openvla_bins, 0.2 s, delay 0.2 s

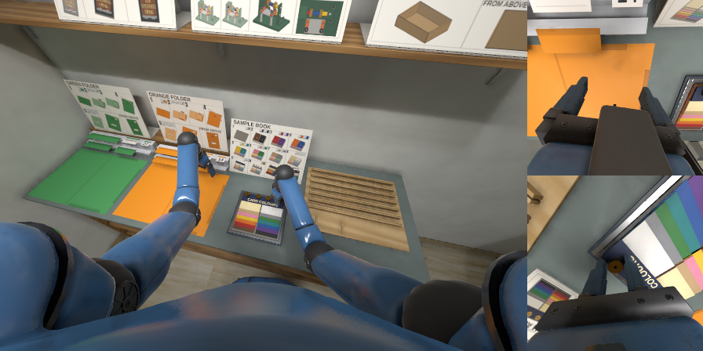R 82 123 878, 0 58 81, -71 58 -41, 33. L -305 -25 906, 1 52 85, 91 35 -23, 94. Base. Camera 833, 0 -58 -81

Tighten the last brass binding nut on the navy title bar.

128 128 128 128 77 57 90 128 128 128 128 128 128 255 128 128 128
